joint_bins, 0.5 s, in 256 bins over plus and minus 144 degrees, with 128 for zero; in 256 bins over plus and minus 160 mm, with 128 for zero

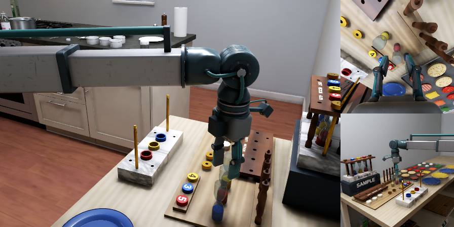R joints -21 93 192 192 0 -93 -33, 837 303 114, 0 0 -100, 81 -59 0, 42. Torso joints 692. Base. Camera 936 -220 488, -37 82 -43, 91 42 1

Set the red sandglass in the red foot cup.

128 127 128 128 128 129 128 111 128 128 128 128
